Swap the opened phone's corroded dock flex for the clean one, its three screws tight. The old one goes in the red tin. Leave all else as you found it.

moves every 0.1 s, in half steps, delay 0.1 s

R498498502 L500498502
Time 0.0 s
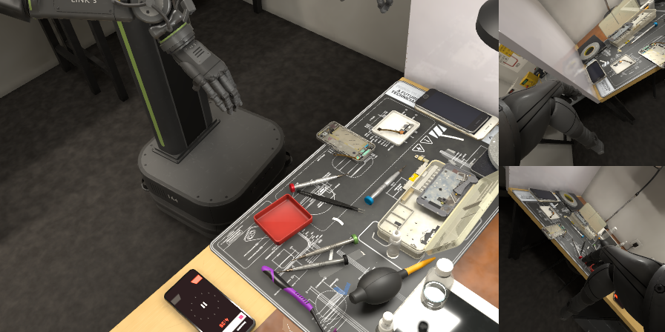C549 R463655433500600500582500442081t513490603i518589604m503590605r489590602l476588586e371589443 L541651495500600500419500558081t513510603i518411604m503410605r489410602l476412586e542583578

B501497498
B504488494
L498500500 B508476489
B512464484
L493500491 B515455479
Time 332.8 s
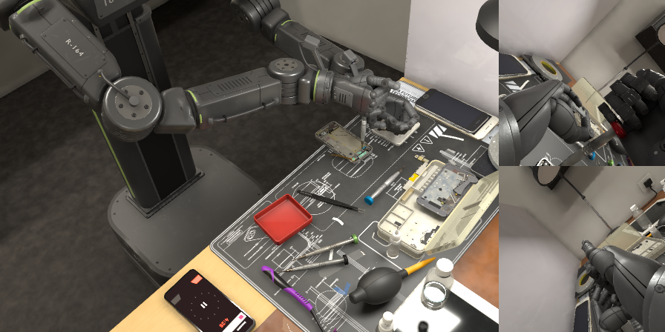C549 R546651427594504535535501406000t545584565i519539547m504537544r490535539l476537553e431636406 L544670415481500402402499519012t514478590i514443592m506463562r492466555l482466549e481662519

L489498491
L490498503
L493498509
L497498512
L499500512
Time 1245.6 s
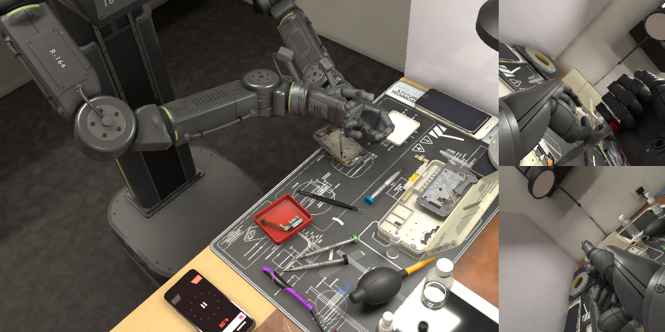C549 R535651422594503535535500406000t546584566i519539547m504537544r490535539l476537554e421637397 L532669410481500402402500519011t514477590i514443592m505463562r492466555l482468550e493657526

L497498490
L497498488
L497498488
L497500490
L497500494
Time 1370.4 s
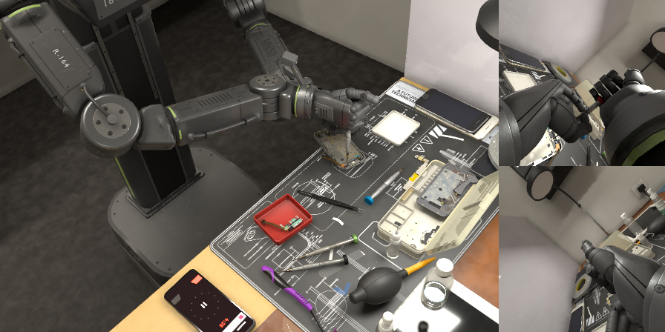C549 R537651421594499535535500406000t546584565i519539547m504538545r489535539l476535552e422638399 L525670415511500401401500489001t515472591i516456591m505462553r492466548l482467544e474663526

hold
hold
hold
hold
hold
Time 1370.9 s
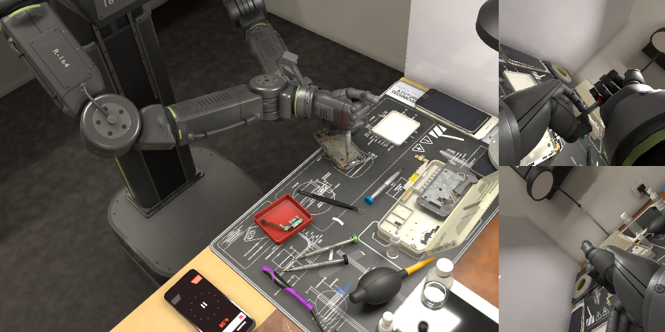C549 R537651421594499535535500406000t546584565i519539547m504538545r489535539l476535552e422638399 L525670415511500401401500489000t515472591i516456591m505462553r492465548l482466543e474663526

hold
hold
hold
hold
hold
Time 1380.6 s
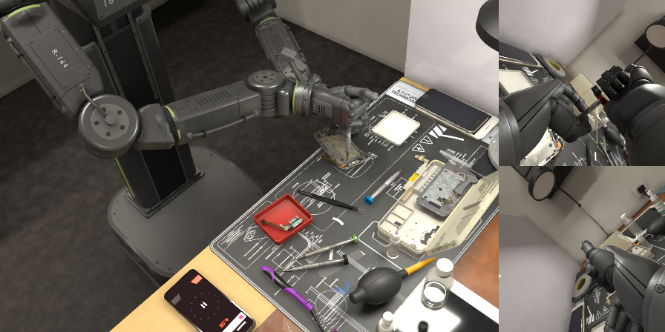C549 R536650422594500535535500406000t546584565i519539548m505538545r490536541l476541557e422638399 L525670415497500400400500503000t514471591i516455592m505462553r492464547l481465543e480662529

L500500498500522500500
Rr499501498 L500502500500522500500
L498502500502516500500
hold
hold
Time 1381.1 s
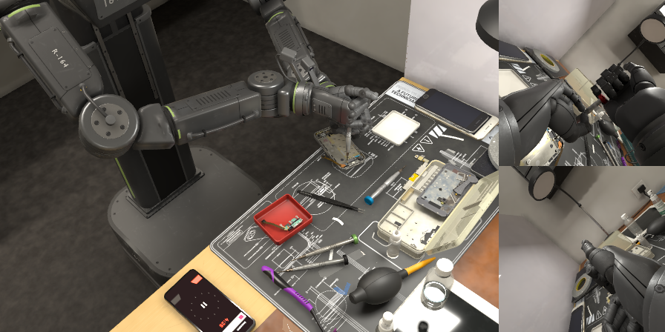C549 R537650422594500535535500406000t546584565i519539548m505538545r489535539l476541557e422638399 L525670415484500401401500516001t515472591i516455592m505462553r492464547l481465543e487659531

L498500500500502500500
hold
hold
hold
hold
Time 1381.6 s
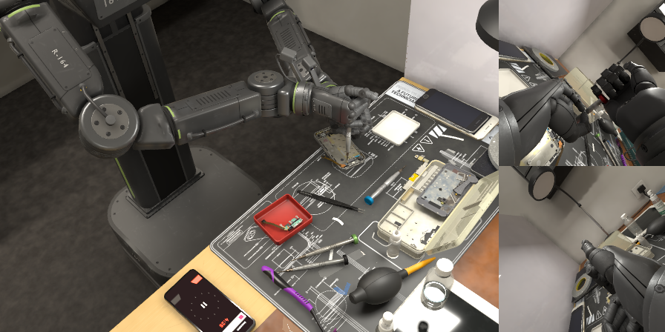C549 R537650422594500535535500406000t546584565i519539548m505538545r489535539l476541557e422638399 L525671415482500402402500518001t514472591i516455592m505462553r492464547l481465543e488658531

hold
hold
hold
hold
hold
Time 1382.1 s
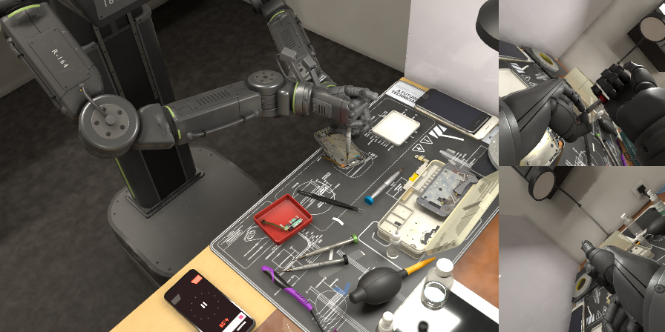C549 R536650422594500535535500406000t546584565i519539548m505538545r489535539l476541557e422638399 L525671415482500402402500518001t514472591i516455592m505462553r492464547l481465543e488658531

L498500498500508500500
L498500498500516500500
L498500496500520500500
L500500498500522500500
Rl500500499 L498500500500516500500
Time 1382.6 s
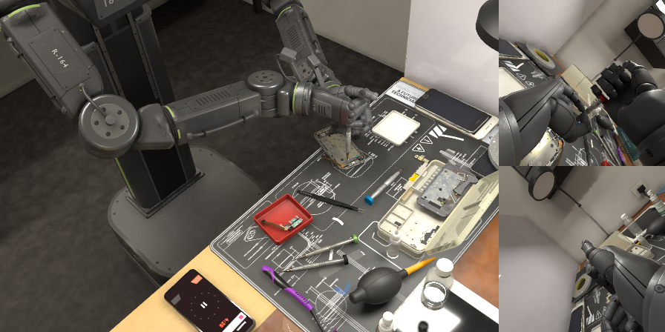C549 R536650422594500535535500406000t546584565i519539548m505538545r489535539l476541557e422638398 L524671415473500404404500527001t514472591i516455592m505462553r492464547l481465543e497654532

L498500500
hold
hold
hold
Rl500500499
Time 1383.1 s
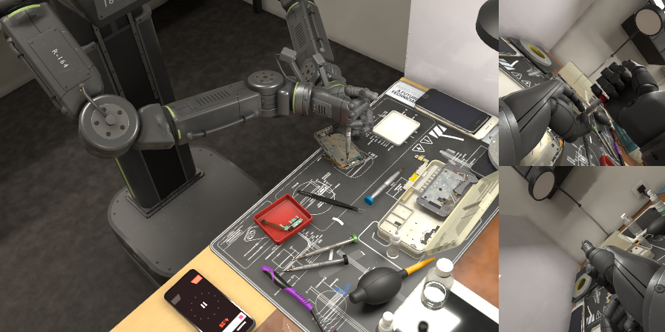C549 R536650422594500535535500406000t546584565i519539548m505538545r489535539l476541556e422638399 L524671415469500405405500531001t514472591i516455592m505462553r492464547l481465543e501651532

hold
hold
hold
hold
Rl500500499
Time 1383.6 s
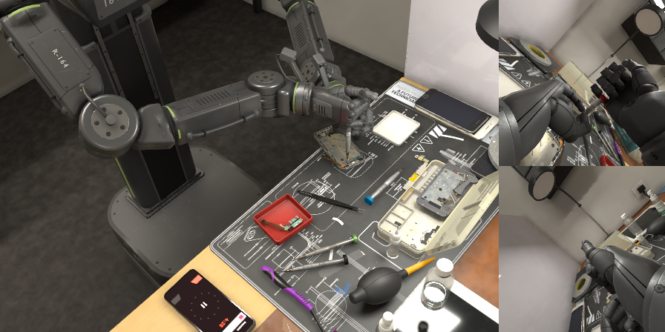C549 R537650422594500535535500406000t546584565i519539548m505538545r489535539l476540556e422638399 L524671415469500405405500531001t514472591i516455592m505462553r492464547l481465543e501651532

hold
hold
L498498498500508500500
L498498498500516500500
Rl500500499 L500498498500522500500
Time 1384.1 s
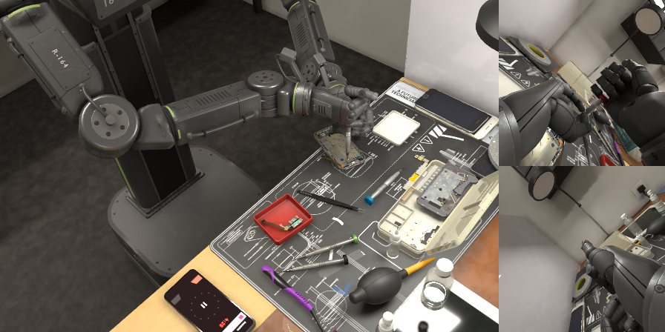C549 R536650422594500535535500406000t546584565i519539548m505538545r489535539l476540556e422638399 L524671415467500406406500533001t514472591i516455592m505462553r492464547l481465543e502651532

L500498498500522500500
hold
L498500500t501493496
hold
L498498500500502498500
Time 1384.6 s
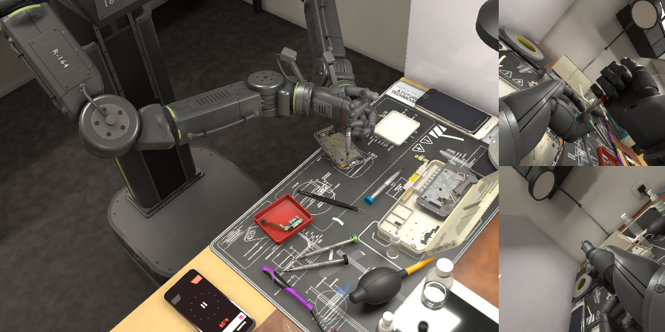C549 R537650422594500535535500406000t546584565i519539548m505538545r489535539l476540556e422638399 L524671415457500410410500543001t514472591i516455592m505462553r492464547l481465543e511643531

hold
hold
hold
hold
hold
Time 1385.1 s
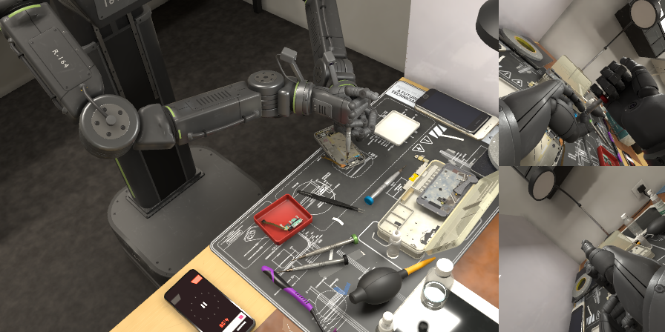C549 R537650422594500535535500406000t546584565i519539548m505538545r489535539l476540556e422638399 L524671415456500410410500544001t515472591i516455592m505462553r492464547l481465543e512643531

hold
Lt500496498i500503498
Lt500499500i500501500
Lt500501500i500499500
Lt500502500i500498500
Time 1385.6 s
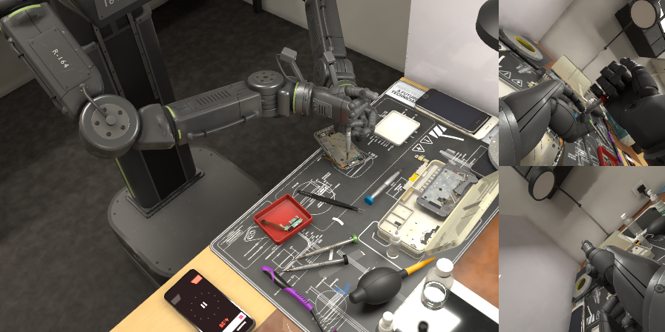C549 R537650422594500535535500406000t546584565i519539548m505538545r489535539l476540556e422638399 L524671415456500410410500544001t514472591i516455592m505462553r492464547l481465543e512643531

Lt500503500i500497500
Lt500504500i499496500
Lt500507500i499490500m500501504r500500502l501501502
Lt500504500m500500505r500501503l500501502
Li499493500m500500505r500502506l501502505
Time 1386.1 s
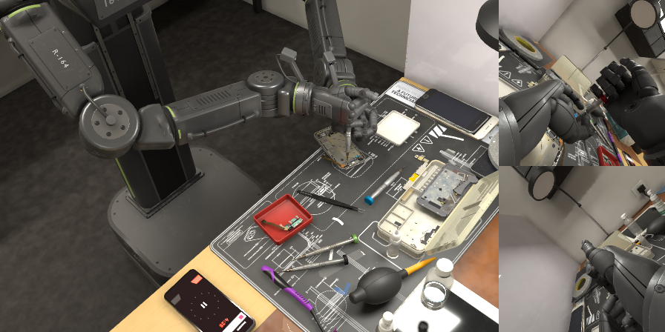C549 R537650422594500535535500406000t546584565i519539548m505538545r489535539l476540556e422638399 L524671415456500410410500544010t514478591i515448592m506463554r492464548l482465544e512643531

Lm500500505r500501504l500501502
Lt500499500m500501504r500500503
Lm500501504r500500502l500500501
L496496498500494500500l500500502
L494490499500482500500r500500502
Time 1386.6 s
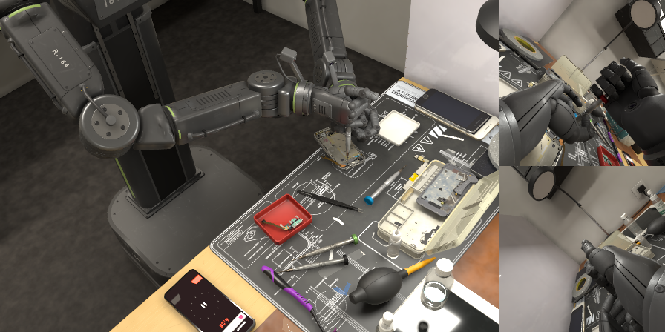C549 R537650422594500535535500406000t546584565i519539548m505538545r489535539l476540556e422638399 L524671415456500410410500544012t514478591i514443592m505463561r492466553l482467547e512643531

L494488499500470500500
L494490503500464500500r500500501l500500501
L496494504500462500500
L496498504500462500500r500501501e357572478
L496500504500460500500l501501501e380552471
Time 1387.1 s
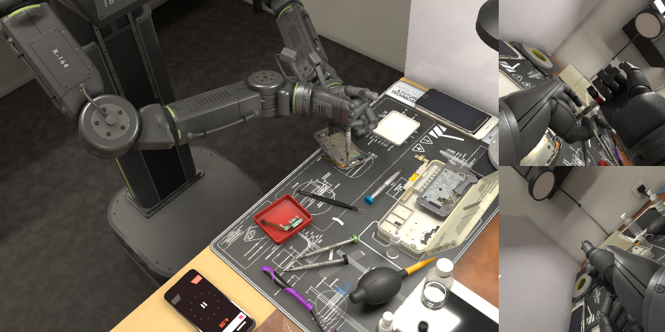C549 R537650422594500535535500406000t546584565i519539548m505538545r489535539l476540556e422638399 L524669414479500402402500521012t514478591i514443592m505464562r492466555l482467549e488658531

L496500504500460500500
L496500502500460500500
L496500502500460500500
L496500500500468500500
L496500500500480500500
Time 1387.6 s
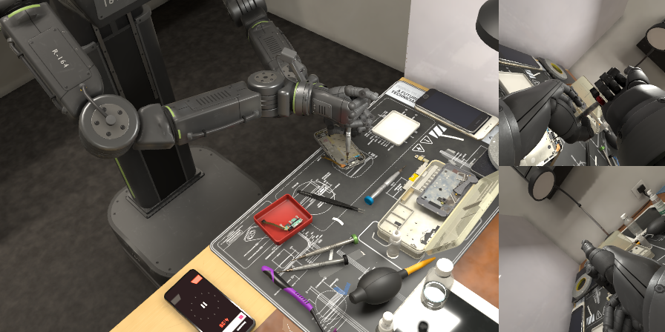C549 R537650422594500535535500406000t546584565i519539548m505538545r489535539l476540556e422638399 L525669415504500400400500496012t514478591i514443592m505464562r492467556l482468550e474663527

hold
L498498500
hold
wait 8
R498500500
hold
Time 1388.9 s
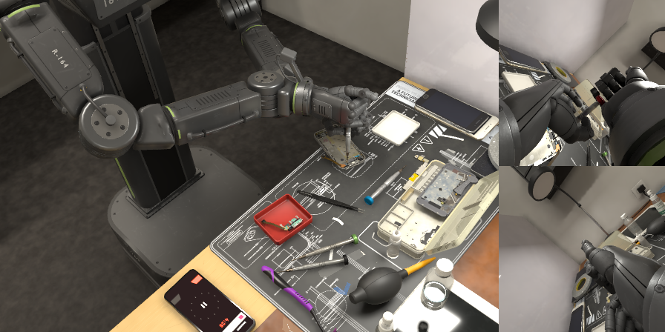C549 R536650422594500535535500406000t546584565i519539548m505538545r489535539l476540556e422638399 L525669415510500401401500490012t514478591i514443592m505464562r492467556l482468550e470664525

hold
hold
hold
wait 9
Lt500495500i500505500
hold
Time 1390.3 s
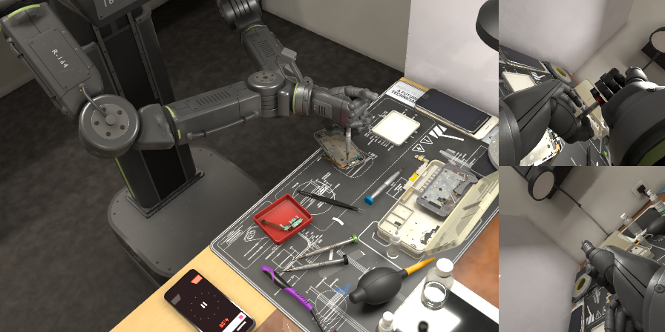C549 R536650422594500535535500406000t546584565i519539548m505538545r489535539l476540556e422638399 L525669415510500401401500490012t514478591i514443592m505464562r492467556l482468550e471664525

Li500505500
Li501505500
Li501505500
Lt500499500i501505500
Lt500503500i500505500
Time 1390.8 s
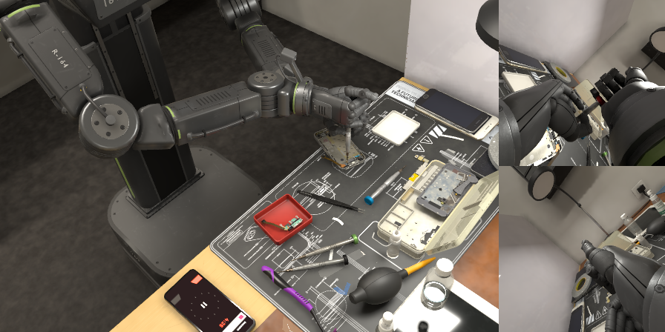C549 R537650422594500535535500406000t546584565i519539548m505538545r489535539l476540556e422638399 L525669415510500401401500490003t514473591i516451592m506464562r492467556l482468550e470664525

Li500505500
Lt500499499i500501499
Lt501494498i501503498m500500499r500500499l500499499
Lt501490496i501506496m500500497r500500497l500500498
Lt501488494i502509494
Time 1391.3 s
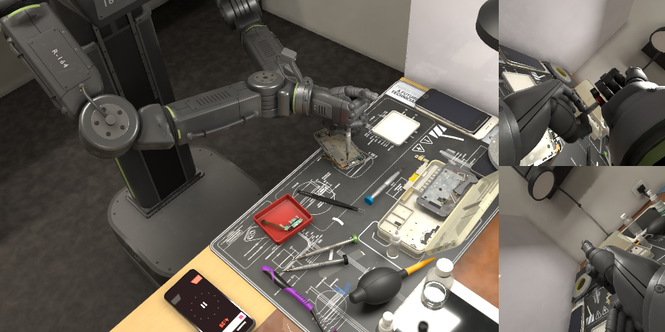C549 R537650422594500535535500406000t546584565i519539548m505538545r489535539l476540556e422638399 L525669415510500401401500490000t515473590i516455591m506464562r492467555l482467550e470664525

Lt501488494m500500497l501500498
Lt501487494i502511494m500500497r500500498l501500498
L500500500r500500498
Lm500500497r500500498l500500498
R498500502 Lt501487493i502510493r500500498l500500498
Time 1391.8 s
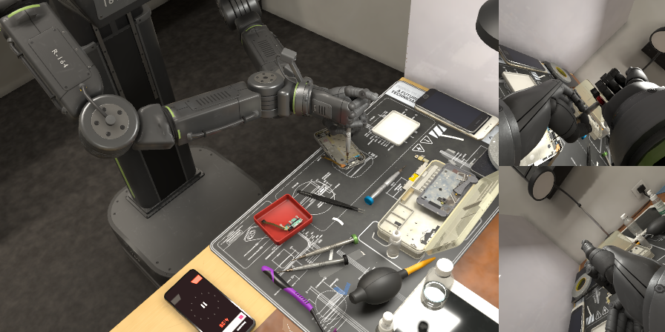C549 R536650422594500535535500406000t546584565i519539548m505538545r489535539l476540556e422638399 L525669415510500401401500490000t515472591i516456592m506463557r492467552l483467547e470664525

hold
L498500498i502510493m500500498r500500498l500499498
hold
hold
L498502498m500499498r500499499l500499499
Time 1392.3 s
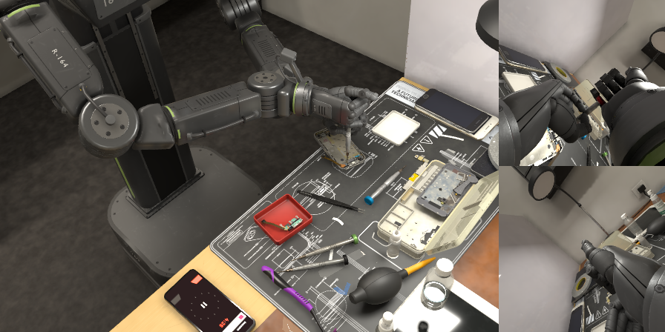C549 R536650422594500535535500406000t546584565i519539548m505538545r489535539l476540556e422638399 L525669415510500401401500490000t515472591i516456591m506463554r492467549l482466544e471664525

hold
hold
Lr499499499l500499499
hold
hold
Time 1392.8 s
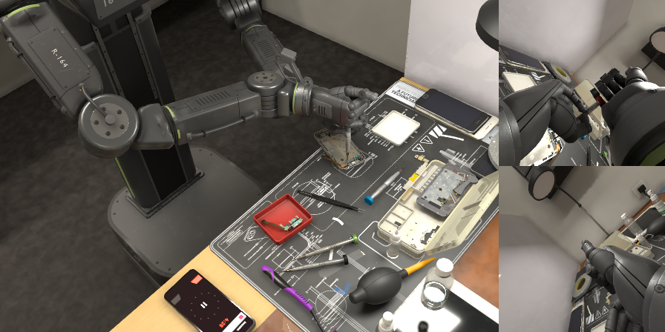C549 R536651422594500535535500406000t546584565i519539548m505538545r489535539l476540556e422638399 L525669415510500401401501490001t515472591i516456591m506462553r492465548l482465543e471664524

hold
Lr500499499
hold
hold
hold
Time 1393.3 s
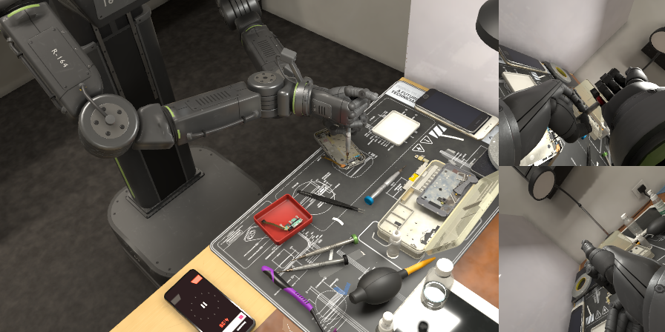C549 R536651422594500535535500406000t546584565i519539548m505538545r489535539l476540556e422638399 L525669415510500401401500490001t515472591i516456591m506462553r491464547l482465542e471664524

hold
hold
L498504498
L498506498
hold
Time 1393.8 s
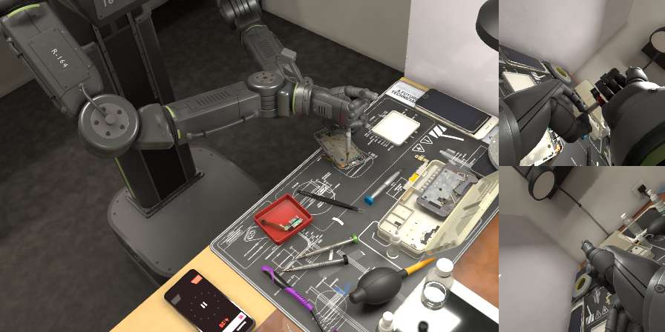C549 R536651422594500535535500406000t546584565i519539548m505538545r489535539l476540556e422638399 L525670415510500401401500490001t515472591i516456591m506462553r491464547l482465542e471664524

hold
L498504498
hold
hold
hold
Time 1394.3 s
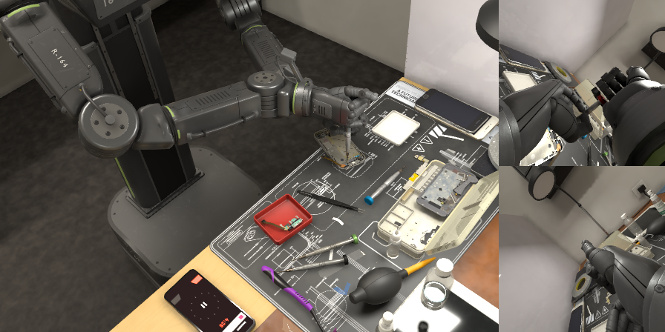C549 R536651422594500535535500406000t546584565i519539548m505538545r489535539l476540556e422638399 L525670415510500401401500490000t516472591i516456591m506462552r491464547l482465542e471664524

hold
hold
L500502498500508500500
L500504500500516500500
L500504500500522500500
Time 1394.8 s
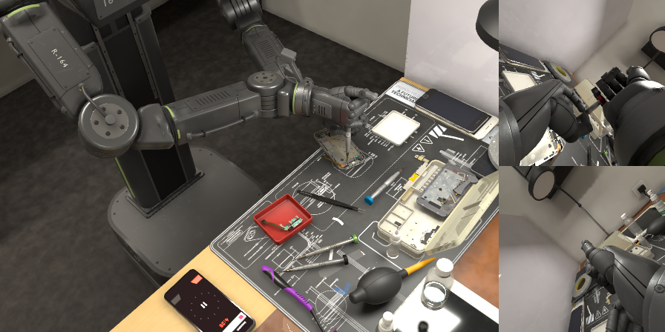C549 R536650422594500535535500406000t546584565i519539548m505538545r489535539l476540556e422638399 L525670415508500400400500492000t516472591i516456591m506462552r491464547l482465542e471664525

L500504500500522500500
L500502500500516502500
hold
Lt499486492i502509495r500499500
hold
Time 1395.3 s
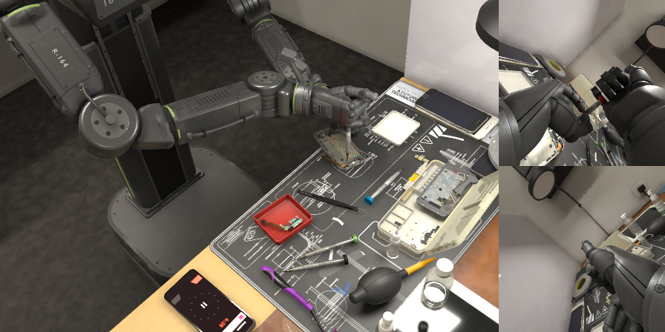C549 R536651422594500535535500406000t546584565i519539548m505538545r489535539l476540556e422638399 L525670415497500400400500503001t516472591i516456591m506462552r492464547l482465542e477663528

hold
hold
hold
hold
hold
L500502498500508498500
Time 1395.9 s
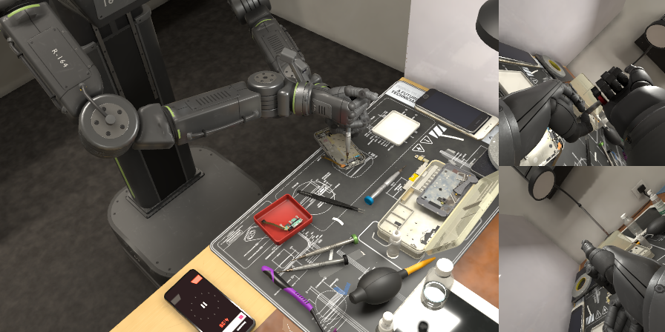C549 R536650422594500535535500406000t546584565i519539548m505538545r489535539l476540556e422638399 L525670415496500400400500504001t516472591i516456591m506462552r492464547l482465542e477662528

L500502498500516498500
L500502498500522500500
L500504500500522500500
L498504500500516500500
hold
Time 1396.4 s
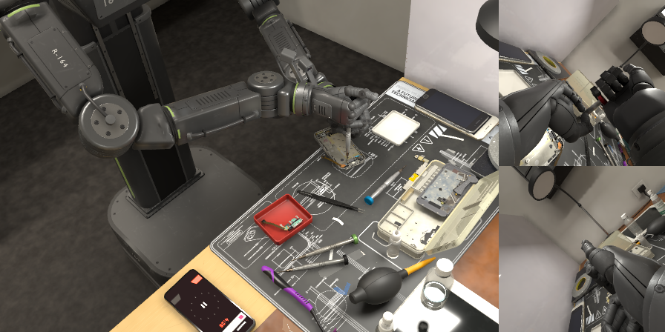C549 R536650422594500535535500406000t546584565i519539548m505538545r489535539l476540556e422638399 L525670415486499401401500514001t516472591i516456591m506462552r492464547l482465542e483660530

hold
hold
hold
hold
hold
